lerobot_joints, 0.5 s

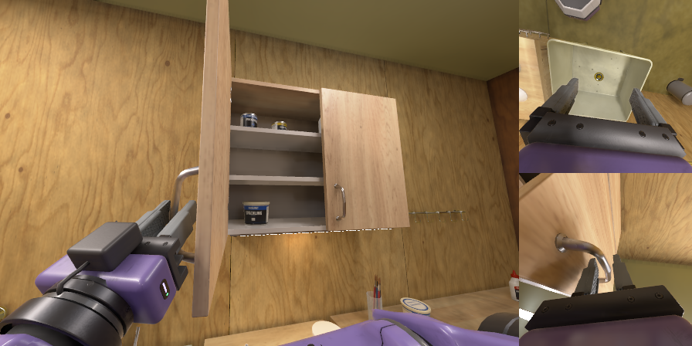R joints 156 4 82 96 -11 131 -139, 408 38 620, 82 -28 50, 33 95 0, 28. L joints 167 28 11 76 9 -115 41, 488 377 344, 0 0 -100, 0 100 0, 94. Torso joints 712. Camera 134 -19 643, 97 -22 13, -23 -97 0
{"right_j1.pos": 156.4, "right_j2.pos": 3.8, "right_j3.pos": 82.2, "right_j4.pos": 96.4, "right_j5.pos": -11.2, "right_j6.pos": 131.2, "right_j7.pos": -139.2, "right_grip.pos": 30, "left_j1.pos": 167.1, "left_j2.pos": 27.9, "left_j3.pos": 10.5, "left_j4.pos": 76.2, "left_j5.pos": 9.0, "left_j6.pos": -115.5, "left_j7.pos": 41.0, "left_grip.pos": 100, "t1.pos": 711.9}

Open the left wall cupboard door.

{"right_j1.pos": 161.1, "right_j2.pos": -1.9, "right_j3.pos": 84.6, "right_j4.pos": 99.8, "right_j5.pos": -8.8, "right_j6.pos": 137.4, "right_j7.pos": -137.0, "right_grip.pos": 30, "left_j1.pos": 166.9, "left_j2.pos": 27.9, "left_j3.pos": 10.5, "left_j4.pos": 76.0, "left_j5.pos": 9.1, "left_j6.pos": -115.5, "left_j7.pos": 40.9, "left_grip.pos": 100, "t1.pos": 711.8}
